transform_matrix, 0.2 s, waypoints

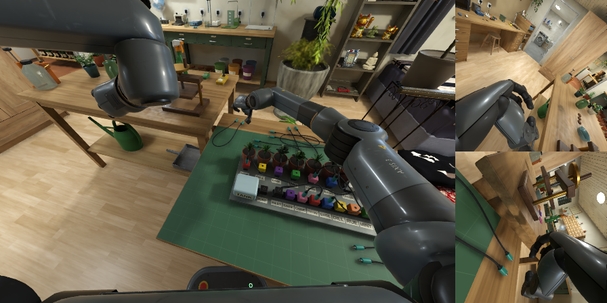R 825 -101 76, 50 -24 -83, 62 77 15, 14, tips 17 25 108, 26 67 109, 6 44 75, -13 40 67. L 507 242 344, 90 19 -40, 31 -91 27, 5, tips 17 -31 108, 25 -61 109, 6 -44 75, -13 -40 66. Base. Head -1 47. Camera 129 -2 526, 68 -2 -74, -3 -100 0
right matrix: -0.598 0.624 0.502 0.825 0.595 0.766 -0.243 -0.101 -0.536 0.154 -0.830 0.076; gripper: 0.014; thumb: 0.017 0.025 0.108; index: 0.026 0.067 0.109; middle: 0.006 0.044 0.075; ring: -0.013 0.040 0.067
left matrix: 0.310 0.310 0.899 0.507 0.366 -0.911 0.188 0.242 0.878 0.271 -0.396 0.344; gripper: 0.005; thumb: 0.017 -0.031 0.108; index: 0.025 -0.061 0.109; middle: 0.006 -0.044 0.075; ring: -0.013 -0.040 0.066
base: 0.000 0.000 0.000
head: -0.026 0.828

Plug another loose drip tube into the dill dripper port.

right matrix: -0.598 0.624 0.502 0.825 0.595 0.766 -0.243 -0.101 -0.537 0.154 -0.830 0.076; gripper: 0.008; thumb: 0.017 0.029 0.108; index: 0.026 0.062 0.109; middle: 0.006 0.043 0.075
left gripper: 0.004; thumb: 0.017 -0.032 0.107; index: 0.026 -0.061 0.109
